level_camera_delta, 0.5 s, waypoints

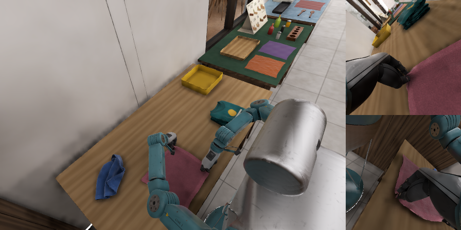R 122 885 392, 0 100 0, -77 0 -64, 0, tips 14 40 125, 21 49 125, 3 52 126. L -67 888 544, -1 100 0, -44 0 -90, 0, tips 18 -42 123, 22 -57 125, 4 -53 124. Base. Camera 1719, -5 75 66, 100 7 0

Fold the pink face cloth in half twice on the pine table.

R523502533500500500500t505531486i498483491m502489494 L523500534500500500500t501479489i497517493m500505497 B500500500
